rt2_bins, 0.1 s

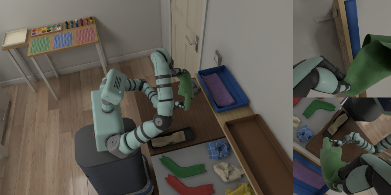R 490 -34 1377, 91 8 -40, -40 29 -87, 0, tips 14 32 105, 17 42 105, 4 39 105. L 503 -50 1099, 16 -82 55, -99 -10 13, 0, tips 12 -34 105, 17 -42 105, 3 -39 105. Base. Camera 181 -884 2262, 8 64 -76, 97 -22 -9

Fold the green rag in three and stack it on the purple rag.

0 128 128 128 128 128 128 255 128 128 128 128 128 128 128 128 128 128 128 128 128 128 128 255 128 128 128 128 128 128 128 128 128 128 128 128
